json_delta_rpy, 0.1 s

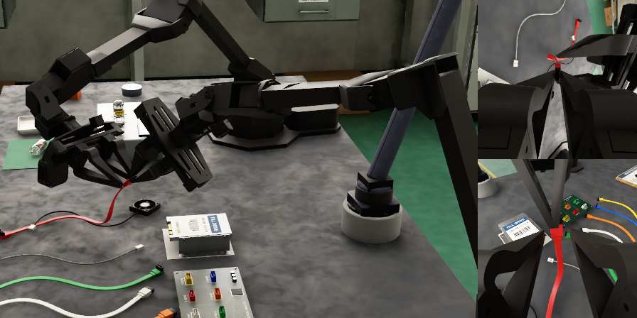R 413 -48 122, -54 70 -47, 75 65 10, 30. L 392 -35 133, 51 -46 -72, 42 -60 68, 5. Camera 578 1075 664, -27 -87 -41, -96 29 2

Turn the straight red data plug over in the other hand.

{"right": {"position": {"x": -0.2, "y": -0.2, "z": -1.5}, "rotation": {"roll": 0.1, "pitch": -0.2, "yaw": 0.1}}, "left": {"rotation": {"roll": -2.0, "pitch": 1.9, "yaw": 2.9}, "grip": 0.02}}
